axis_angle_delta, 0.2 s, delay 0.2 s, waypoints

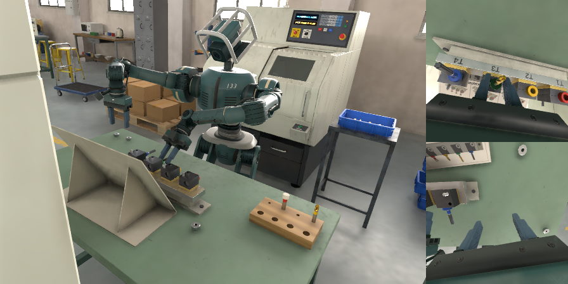R 439 -313 182, 0 -1 -100, 0 -100 1, 66. L 472 -69 87, 75 -14 -64, 18 98 0, 28. Base. Camera 1327 496 631, -84 -35 -41, -41 91 6

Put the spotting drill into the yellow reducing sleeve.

right position: 0.0 0.0 0.0; rotation: 0.99 0.14 -0.08 0.5
left position: -1.3 0.4 2.6; rotation: -0.33 -0.57 0.76 0.1
base: 0.0 0.0 0.0
